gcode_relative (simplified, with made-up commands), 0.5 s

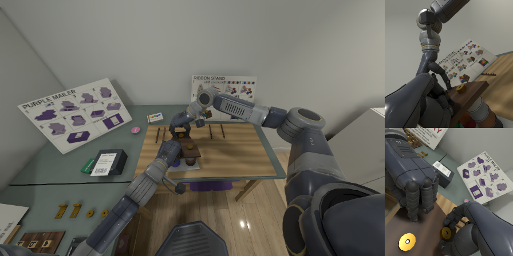R 511 -18 165, 0 0 -100, 19 98 0, 32, tips 15 23 125, 24 70 126, 6 70 126, -10 40 66, -21 39 59. L 429 -7 154, 51 -30 -81, -70 40 -59, 0, tips 21 -44 80, 17 -51 125, 6 -44 75, -10 -40 66, -23 -38 59. Base. Camera 109 -12 642, 67 -10 -73, -15 -99 0

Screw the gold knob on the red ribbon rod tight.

T1 G91 G1 X0.4 Y0.3 Z-0.6 A0.1 B0.3 C51.4 S31.5
T2 G91 G1 X0.1 Y0.4 Z0.0
